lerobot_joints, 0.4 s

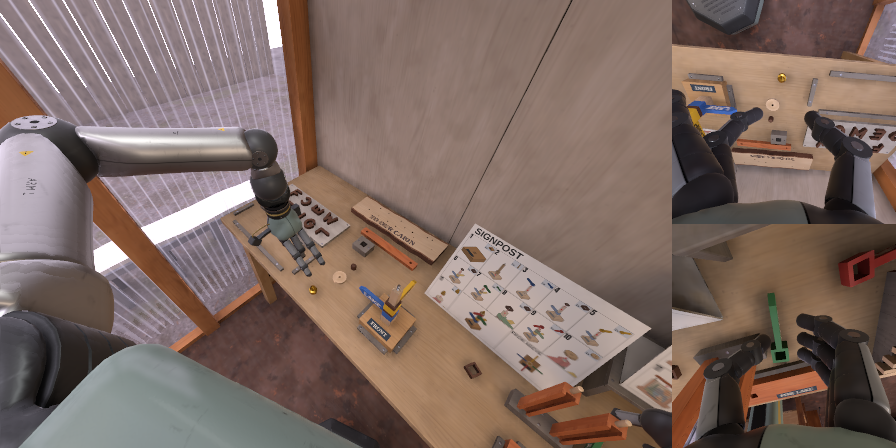R joints 84 74 -123 87 -54 -2 -131, 400 -556 105, -3 -5 -100, -57 -82 6, 30, tips 0 -25 145, 23 23 146, 0 23 147, -23 23 147. L joints 99 59 -109 110 -73 1 26, 490 308 273, 5 -7 -100, 41 91 -4, 48, tips 0 34 145, 23 -102 129, 0 -32 147, -23 -102 129. Torso joints 927. Base. Camera 129 29 834, 64 26 -73, 37 -93 0
{"right_j1.pos": 84.2, "right_j2.pos": 74.0, "right_j3.pos": -123.2, "right_j4.pos": 87.0, "right_j5.pos": -53.7, "right_j6.pos": -2.3, "right_j7.pos": -131.5, "right_grip.pos": 24, "right_thumb_x.pos": 0.0, "right_thumb_y.pos": -24.6, "right_thumb_z.pos": 145.0, "right_index_x.pos": 23.0, "right_index_y.pos": 22.7, "right_index_z.pos": 146.4, "right_middle_x.pos": 0.0, "right_middle_y.pos": 22.9, "right_middle_z.pos": 146.6, "right_ring_x.pos": -23.0, "right_ring_y.pos": 22.9, "right_ring_z.pos": 146.7, "left_j1.pos": 98.7, "left_j2.pos": 59.4, "left_j3.pos": -108.8, "left_j4.pos": 110.2, "left_j5.pos": -73.1, "left_j6.pos": 0.7, "left_j7.pos": 26.3, "left_grip.pos": 38, "left_thumb_x.pos": 0.0, "left_thumb_y.pos": 33.6, "left_thumb_z.pos": 144.7, "left_index_x.pos": 23.0, "left_index_y.pos": -102.2, "left_index_z.pos": 129.2, "left_middle_x.pos": 0.0, "left_middle_y.pos": -32.4, "left_middle_z.pos": 146.7, "left_ring_x.pos": -23.0, "left_ring_y.pos": -102.4, "left_ring_z.pos": 129.2, "t1.pos": 927.1, "forward.pos": 0.0, "left.pos": 0.0, "turn_left.pos": 0.0}

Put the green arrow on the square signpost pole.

{"right_j1.pos": 80.6, "right_j2.pos": 73.8, "right_j3.pos": -120.2, "right_j4.pos": 86.2, "right_j5.pos": -53.1, "right_j6.pos": -2.9, "right_j7.pos": -132.1, "right_grip.pos": 24, "right_thumb_x.pos": 0.0, "right_thumb_y.pos": -24.3, "right_thumb_z.pos": 144.9, "right_index_x.pos": 23.0, "right_index_y.pos": 21.9, "right_index_z.pos": 146.3, "right_middle_x.pos": 0.0, "right_middle_y.pos": 23.0, "right_middle_z.pos": 146.5, "right_ring_x.pos": -23.0, "right_ring_y.pos": 22.5, "right_ring_z.pos": 146.7, "left_j1.pos": 105.2, "left_j2.pos": 59.6, "left_j3.pos": -116.4, "left_j4.pos": 102.7, "left_j5.pos": -74.4, "left_j6.pos": 6.5, "left_j7.pos": 18.2, "left_grip.pos": 39, "left_thumb_x.pos": 0.0, "left_thumb_y.pos": 34.3, "left_thumb_z.pos": 144.7, "left_index_x.pos": 23.0, "left_index_y.pos": -101.9, "left_index_z.pos": 129.7, "left_middle_x.pos": 0.0, "left_middle_y.pos": -32.3, "left_middle_z.pos": 146.8, "left_ring_x.pos": -23.0, "left_ring_y.pos": -102.3, "left_ring_z.pos": 129.3, "t1.pos": 926.8, "forward.pos": 0.0, "left.pos": 0.0, "turn_left.pos": 0.0}
